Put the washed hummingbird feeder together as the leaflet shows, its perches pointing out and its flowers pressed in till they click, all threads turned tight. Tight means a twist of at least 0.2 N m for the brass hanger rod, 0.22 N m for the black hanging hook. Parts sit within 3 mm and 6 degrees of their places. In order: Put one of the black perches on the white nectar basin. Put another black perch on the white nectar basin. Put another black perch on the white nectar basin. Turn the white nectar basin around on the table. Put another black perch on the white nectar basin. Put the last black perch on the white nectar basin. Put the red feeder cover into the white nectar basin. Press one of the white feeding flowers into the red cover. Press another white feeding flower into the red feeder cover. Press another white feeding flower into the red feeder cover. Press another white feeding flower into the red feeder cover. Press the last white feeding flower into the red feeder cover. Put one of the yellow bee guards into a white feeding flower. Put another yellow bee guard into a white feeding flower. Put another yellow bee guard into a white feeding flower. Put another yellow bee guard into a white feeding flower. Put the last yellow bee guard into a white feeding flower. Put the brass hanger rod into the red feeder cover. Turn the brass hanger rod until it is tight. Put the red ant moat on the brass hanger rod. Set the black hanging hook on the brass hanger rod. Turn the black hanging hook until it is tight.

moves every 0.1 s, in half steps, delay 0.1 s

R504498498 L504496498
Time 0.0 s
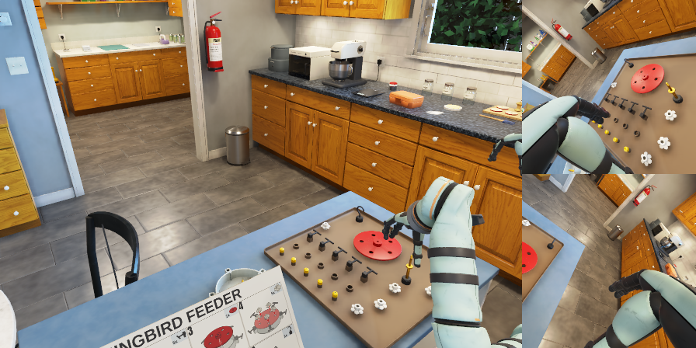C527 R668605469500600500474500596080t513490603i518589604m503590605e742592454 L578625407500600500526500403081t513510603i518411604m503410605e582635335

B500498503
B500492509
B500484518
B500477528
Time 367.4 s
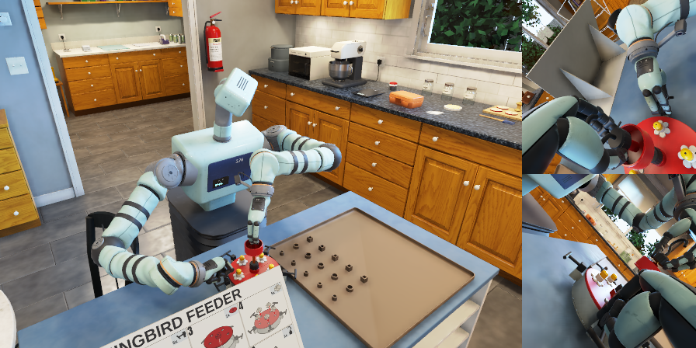C527 R475677440533591527570458558000t518537568i514541605m505537563e390663455 L496649449500600501537499593017t514477604i519445606m506449605e556622520

L502498501500586500500e493556492
L500498500500586500500
L500498500499586502500
L500498500499586502500t499491498i500508497m499501500
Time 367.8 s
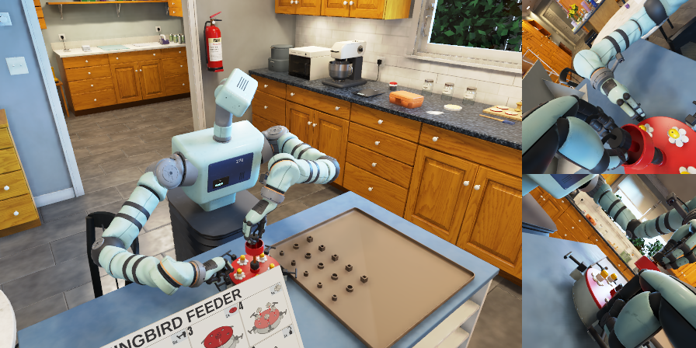C527 R475677440533591527570458558000t518537568i514540604m505537563e390664455 L496649448500600500582500557017t514477604i519445606m506449605e552631517

L499498502500584500500
L499498502498584499500
L498498503498580499500
L498498503498550499500
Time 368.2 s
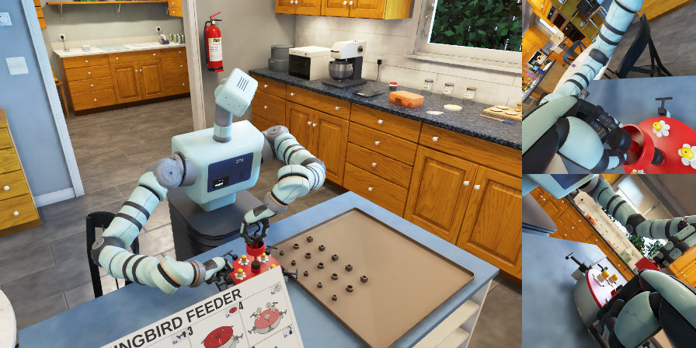C527 R475677440533591527570458558000t518537568i514540604m505537563e390663455 L496649448499600500600501497016t512476604i521445605m505449605e537627511

L499498504
hold
hold
hold
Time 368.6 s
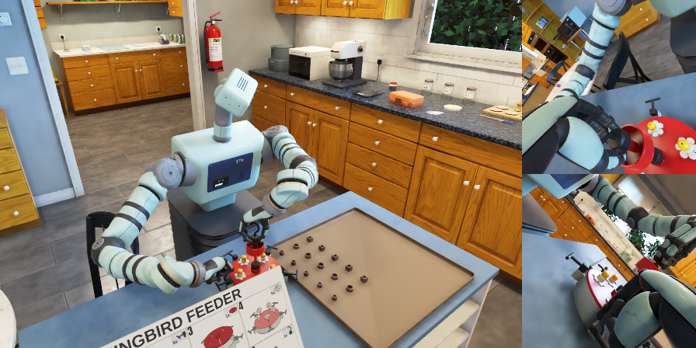C527 R475677440533591527570458558000t518537568i515540604m505537563e390664455 L496649448500600500600500490016t512476604i521446605m505449605e534625511

hold
Lt501496499i499504499
Lt500499500i500500501m500500501
Lt500501500i500499500m500499500
Lt500502500i500499500m500498500
Lt500502500i500498499m500497499
Lt500503500i500497500m500497500
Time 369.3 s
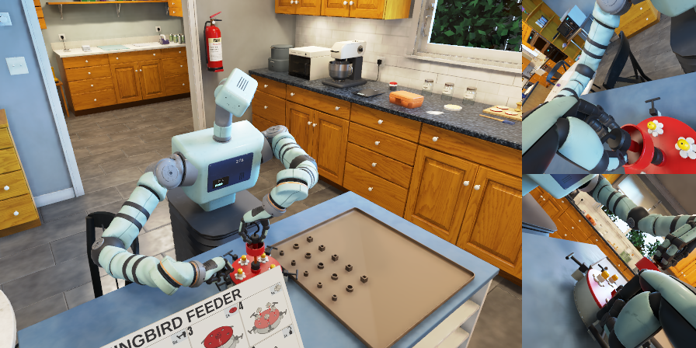C527 R475677440533591527570458558000t518537568i515540604m505537563e390664455 L496649448500600500600500490021t512479604i521443605m505447605e534625511

Lt500508500i500491500m500488500
Lt501507500i500493500
Li499495500
hold
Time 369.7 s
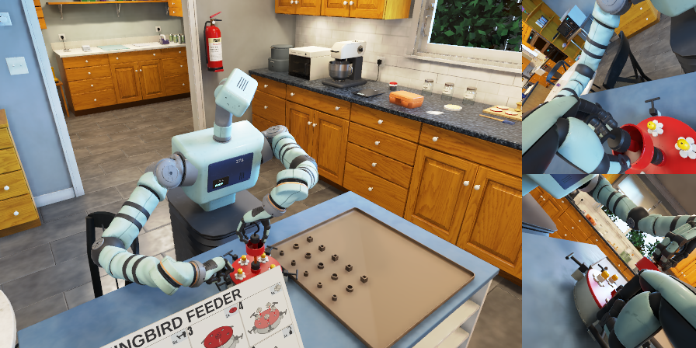C527 R475677440533591527570458558000t518537568i515540604m505537563e390664455 L496649448500600500600500490037t512485604i521436605m505436605e534625511

hold
hold
L501498506500478500500
L501498508500438500500
L503496510500410500500
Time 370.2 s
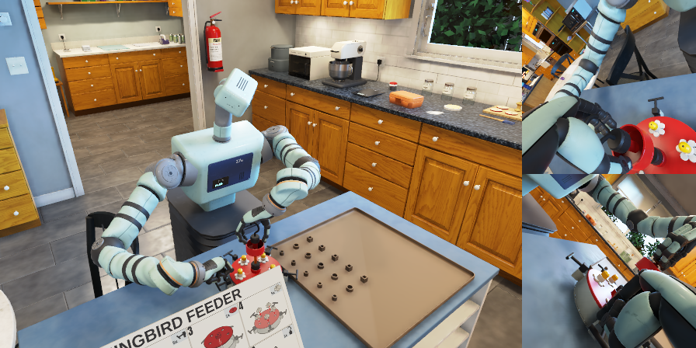C527 R475677440533591527570457558000t518537568i515540604m505537563e390664455 L496649448501600500599499512038t512486604i520435605m505435605e542629513

L502496507499402502500
L499496504499402502500
L498496503500402503500
L498496503499404502500e520468513
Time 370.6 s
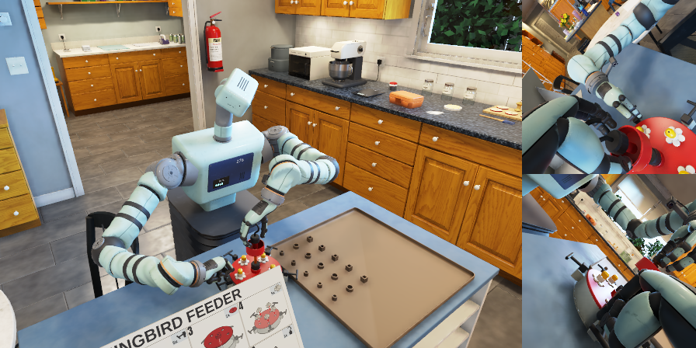C527 R475677440533591527570458558000t518537568i515540604m505537563e390664455 L496649449501600501564499577038t512486604i520435605m505435605e555628519

L499498504499404502500
L500496503499402502500
L500494503499402502500
L498496503499402502500
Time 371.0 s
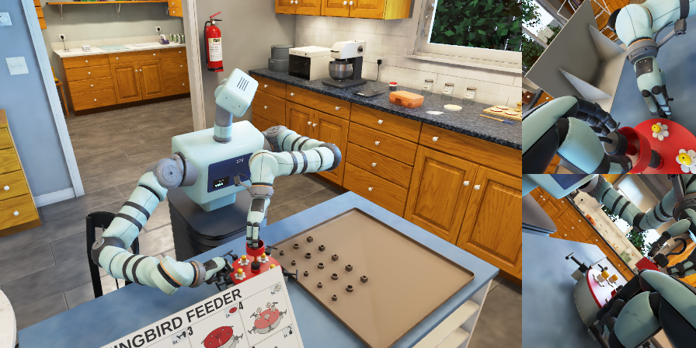C527 R475677440533591527570458558000t518537568i515540604m505537563e390664455 L496649449500600500495500600038t512486604i520435605m505435605e552615519

L500496503500402500500
L500496503500402500500
L499496504500400500500
L499494504501424498500
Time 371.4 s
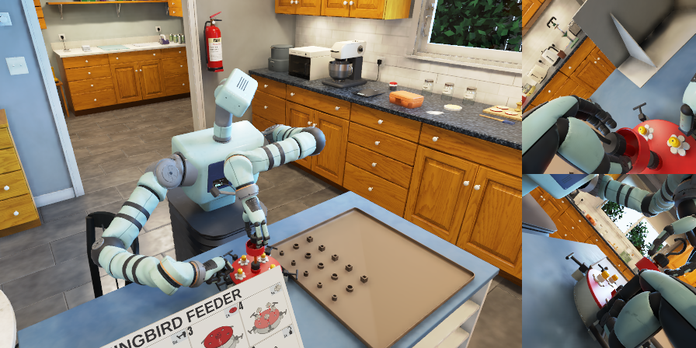C527 R475677440533591527570458558000t518537568i515540604m505537563e390664455 L496649448499600500428500569038t512486604i520435605m505435605e535601516

L499494504501464498500
hold
hold
hold
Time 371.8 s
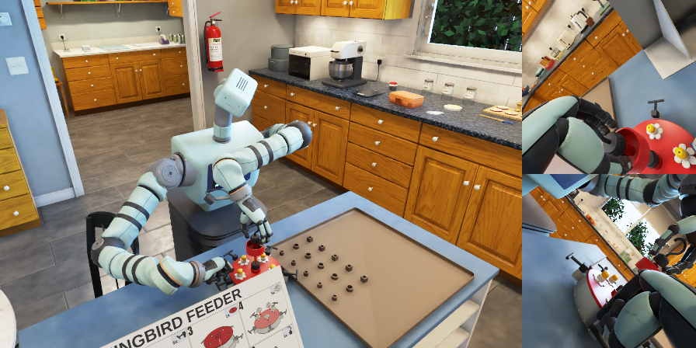C527 R475677440533591527570458558000t518537568i515540604m505537563e390664455 L496649449500600500418500557038t512486604i520435605m505435605e529599516

hold
hold
L495498504
hold
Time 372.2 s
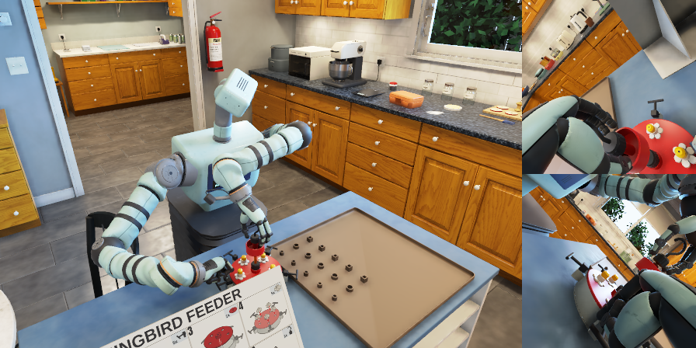C527 R475677440533591527570458558000t518537568i515540604m505537563e390664455 L495649449500600500418500557038t512486604i520435605m505435605e529599516

hold
hold
L505496506
L510496507
hold
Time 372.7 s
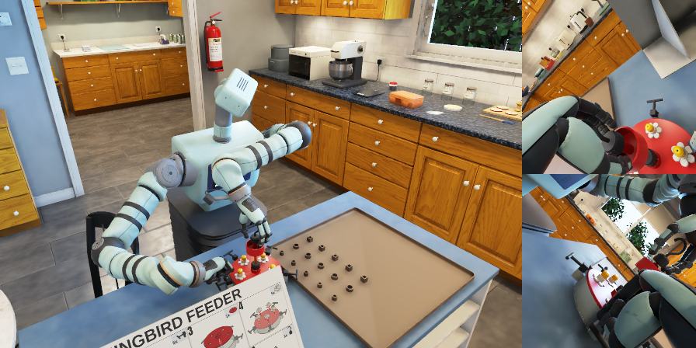C527 R475677440533591527570458558000t518537568i515540604m505537563e390664455 L496649449500600500418500557038t512486604i520435605m505435605e530598516

hold
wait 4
L502496504
hold
hold
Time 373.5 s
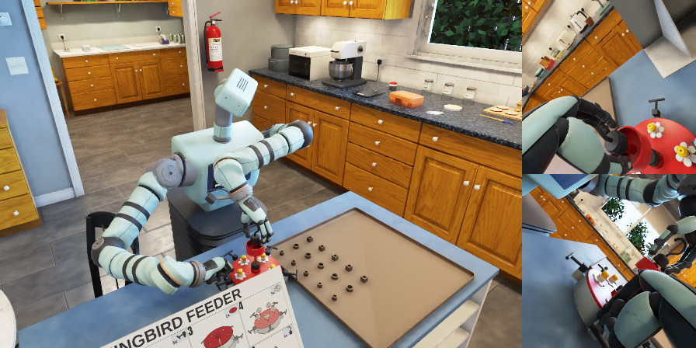C527 R475677440533591527570458558000t518537568i515540604m505537563e390664455 L496649449500600500418500557038t512486604i520435605m505435605e530598516

Lt500497500i500503500m500503500
Lt500495500i500505500m500505500
Li500505500m500505500
Lt500496500i500505500m500505500
Lt500497500i500505500m500505500
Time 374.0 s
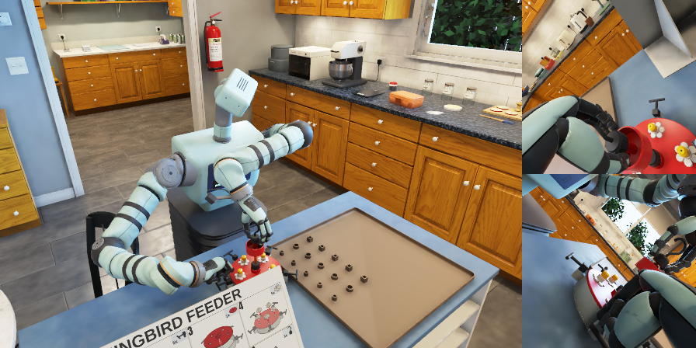C527 R475677440533591527570458558000t518537568i515540604m505537563e390664455 L496649449500600500418500557028t513481604i520441605m505441605e530598516

Lt500497500i500505500m500505500
Lt500497500i500505500m500505500
Lt500501500i500505500m500505500
Lt500502500i500501500m500505500
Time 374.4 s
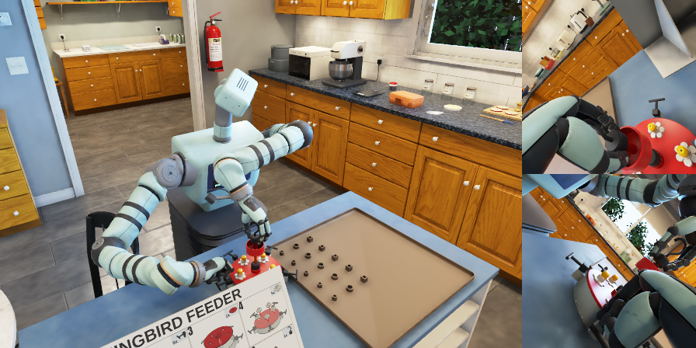C527 R475677440533591527570458558000t518537568i515540604m505537563e390664455 L496649449500600500418500557022t512481604i520446606m505447606e530598516

Lt500498500i500501500m500501500
Lt501492499i500502499m500501499
Lt501489498i499505498m500504497
Lt501492499i499504499m500504498
Li499505499m500505498
L502496504500506500500t500492499
L500498503500536500500t500492498
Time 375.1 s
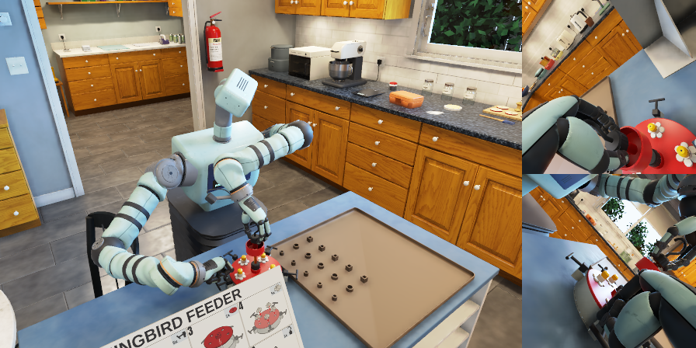C527 R475677440533591527570458558000t518537568i515540604m505537563e390664455 L496649449500600500418500558019t513479605i520447605m505448605e531598516

L500498503500568500500
L502498504499582502500t500491498i500506499
Ri500501500 L500496503499586502500t500491498i499507498
L499496504500586500500t500490498m500505499
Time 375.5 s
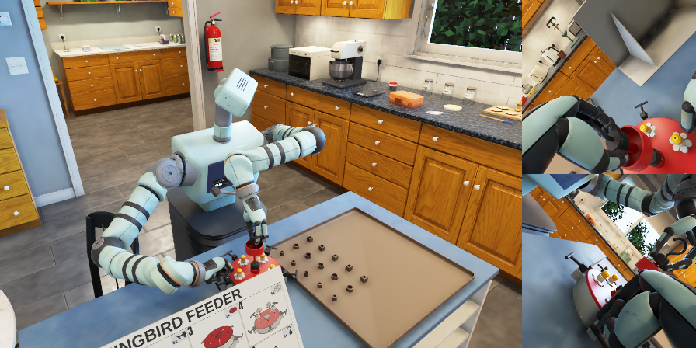C527 R475677440533591527570458558000t518537568i515539604m505537563e390664455 L496649449500600501457499590018t513478604i520447606m505449605e547608518

Ri500500501 L499498504500586500500
L500498503499586502500
L500498503499586502500e526572505
Ri499500500 L500498503500586500500
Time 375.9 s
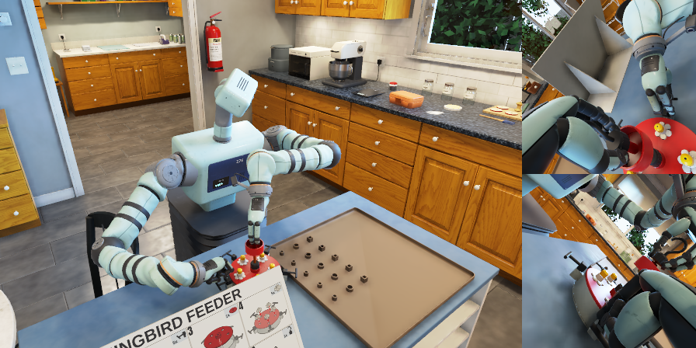C527 R475677440533591527570458558000t518537568i515540604m505537563e390664455 L496649449500600500521500598018t513478605i520447606m505450605e556622520

Ri500501500 L500498503500586500500
L500498503500586500500
L500498503500586500500
Ri500499500 L500498503500586500500
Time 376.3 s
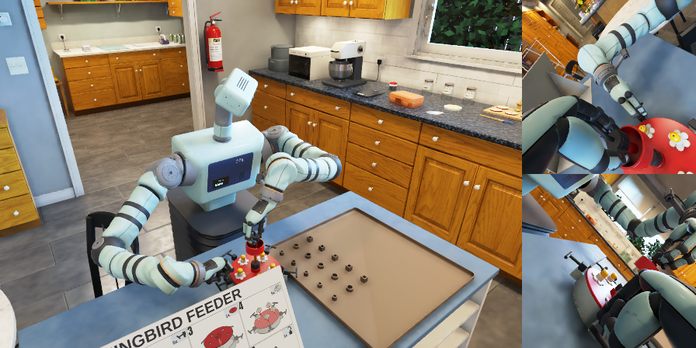C527 R475677440533591527570458558000t518537568i515540604m505537563e390663455 L496649449500600501577499564018t513478605i520447606m505450605e553630518

Ri500500501 L499498504500586500500
L499498504498586499500
L500498503497580500500
L499498504500548500500
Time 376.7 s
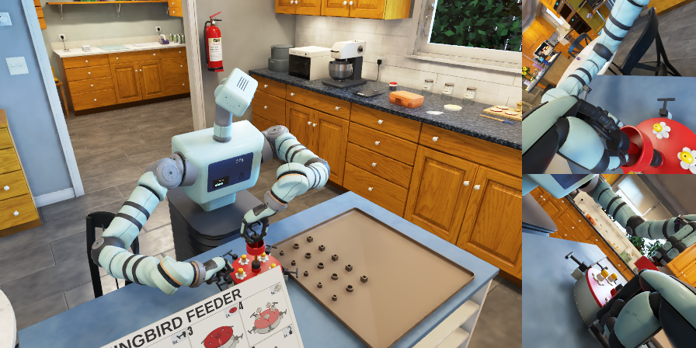C527 R475677440533591527570458558000t518537568i515539604m505537563e390663455 L496649449500600500600500504017t513478605i520447606m505450605e539627512

L499498504500516497500
Lt499491498m500502499
Lt498492498i500505498m500501499
Lt498493498
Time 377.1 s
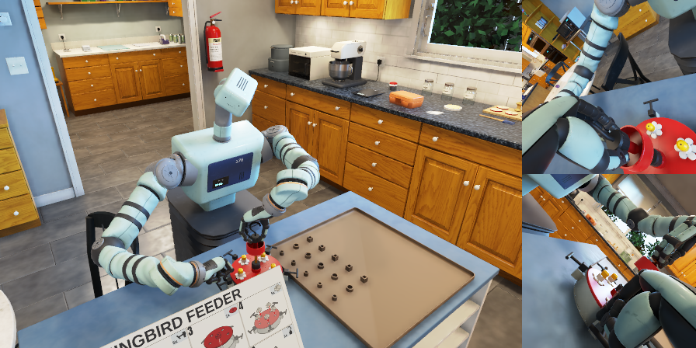C527 R475677440533591527570458558000t518537568i515539604m505537563e390663455 L496649449500600500599500490017t513478605i520447605m505450605e536626511

Lt499493498
Li499505499
Lt500495499i499504500
Lt500498500i500501500m500501500
Lt500501500i500500499m500499500
Lt500501500i500499499
Lt500502500i500498500m500498500
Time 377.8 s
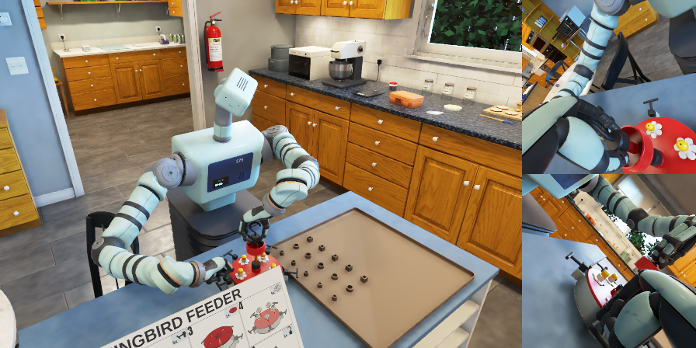C527 R475677440533591527570458558000t518537568i515539604m505537563e390663455 L496649449500600500600500490021t512480604i520445605m505448605e536626511

Lt500502500i500497500m500497500
Lt500505500i500494500m500492500
Lt500507500i500491500m500488500
Lt500504500
hold
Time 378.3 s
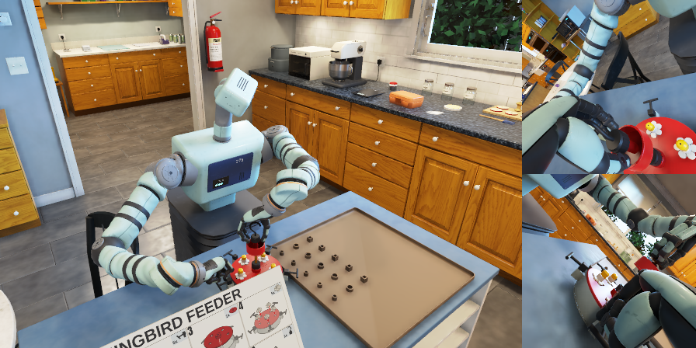C527 R475677440533591527570458558000t518537568i515539604m505537563e390663455 L496649449500600500600500490036t512486604i520437605m505437605e536626511

Lt501500500
hold
L501496506500492500500
L504496508500458500500
